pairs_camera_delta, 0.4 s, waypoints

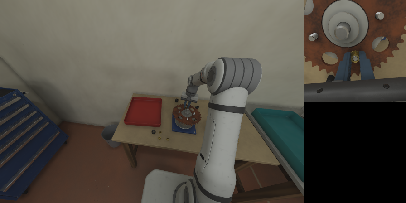R 265 38 789, 0 74 68, -94 -23 26, 14. Base. Head 10 42. Camera 703, 0 -74 -67

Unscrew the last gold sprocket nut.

position x=+0 y=+1 z=+0 rotation rx=+0.0 ry=+1.4 rz=+1.2 grip=+15 | head pan=-0.1 tilt=-0.1
